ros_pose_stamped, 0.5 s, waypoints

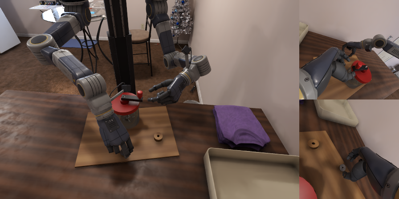R 708 -121 68, 0 0 -100, 94 34 0, 44, tips 15 17 124, 24 76 125, 6 76 125, -10 40 66, -21 39 60. L 582 25 172, -32 -86 -41, -93 36 0, 25, tips 14 -19 124, 15 -74 125, 6 -44 74, -10 -40 66, -21 -39 60. Base. Camera 1004 -111 556, -70 21 -68, 29 96 0
right_pose: {position: {x: 0.7077, y: -0.1209, z: 0.0684}, orientation: {x: 0.573, y: 0.819, z: 0.000, w: 0.000}}
right_gripper: {position: 0.0439}
right_thumb: {thumb_x: 0.0151, thumb_y: 0.0172, thumb_z: 0.1243}
right_index: {index_x: 0.0241, index_y: 0.0761, index_z: 0.1254}
right_middle: {middle_x: 0.0059, middle_y: 0.0760, middle_z: 0.1252}
right_ring: {ring_x: -0.0100, ring_y: 0.0404, ring_z: 0.0658}
right_little: {little_x: -0.0215, little_y: 0.0394, little_z: 0.0597}
left_pose: {position: {x: 0.5824, y: 0.0245, z: 0.1720}, orientation: {x: 0.475, y: -0.691, z: 0.311, w: 0.448}}
left_gripper: {position: 0.0251}
left_thumb: {thumb_x: 0.0144, thumb_y: -0.0188, thumb_z: 0.1240}
left_index: {index_x: 0.0151, index_y: -0.0742, index_z: 0.1251}
left_middle: {middle_x: 0.0061, middle_y: -0.0437, middle_z: 0.0743}
left_ring: {ring_x: -0.0098, ring_y: -0.0400, ring_z: 0.0662}
left_little: {little_x: -0.0214, little_y: -0.0393, little_z: 0.0598}
base: {forward: 0.0000, left: 0.0000, turn_left: 0.000}

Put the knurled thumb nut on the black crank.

right_pose: {position: {x: 0.7069, y: -0.1215, z: 0.0232}, orientation: {x: 0.573, y: 0.819, z: 0.000, w: 0.000}}
right_gripper: {position: 0.0457}
right_thumb: {thumb_x: 0.0152, thumb_y: 0.0166, thumb_z: 0.1242}
right_index: {index_x: 0.0241, index_y: 0.0771, index_z: 0.1253}
right_middle: {middle_x: 0.0059, middle_y: 0.0770, middle_z: 0.1252}
right_ring: {ring_x: -0.0100, ring_y: 0.0403, ring_z: 0.0650}
right_little: {little_x: -0.0213, little_y: 0.0394, little_z: 0.0598}
left_pose: {position: {x: 0.5823, y: 0.0247, z: 0.1721}, orientation: {x: 0.475, y: -0.691, z: 0.311, w: 0.448}}
left_gripper: {position: 0.0248}
left_thumb: {thumb_x: 0.0147, thumb_y: -0.0188, thumb_z: 0.1237}
left_index: {index_x: 0.0150, index_y: -0.0744, index_z: 0.1251}
left_middle: {middle_x: 0.0063, middle_y: -0.0438, middle_z: 0.0739}
left_ring: {ring_x: -0.0098, ring_y: -0.0400, ring_z: 0.0663}
left_little: {little_x: -0.0212, little_y: -0.0393, little_z: 0.0599}
base: {forward: -0.0001, left: 0.0002, turn_left: 0.000}
